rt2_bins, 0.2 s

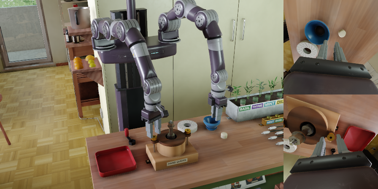R 556 -65 152, 0 0 -100, 46 -89 0, 38. L 442 304 103, -1 0 -100, 99 12 -1, 24. Base. Camera 1555 -348 807, -89 21 -41, 25 97 -5

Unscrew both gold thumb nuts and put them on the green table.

0 128 128 128 128 128 128 153 145 97 138 127 127 68 182 128 128 128
